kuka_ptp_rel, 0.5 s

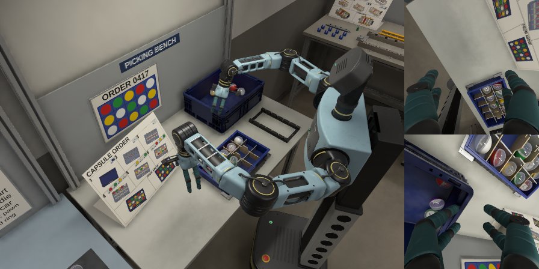R joints 88 53 -86 92 -87 76 121, 556 -222 182, 18 23 -96, -14 97 21, 41, tips 19 -29 131, 19 28 131, -19 29 131, -19 -29 131. L joints 107 43 -101 78 -78 93 -16, 550 254 250, 0 0 -100, 64 -77 0, 112, tips 18 66 131, 19 -66 131, -19 -66 131, -19 66 131. Torso joints 760. Base. Camera 311 874 1160, 19 -66 -72, -96 -28 0

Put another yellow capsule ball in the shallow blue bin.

R: PTP_REL {A1 -4.12, A2 6.17, A3 1.82, A4 -9.05, A5 1.75, A6 -6.04, A7 2.43}
R: GRIP(41.7)
L: PTP_REL {A1 -0.04, A2 -0.07, A3 -0.01, A4 -0.15, A5 0.00, A6 -0.01, A7 -0.08}
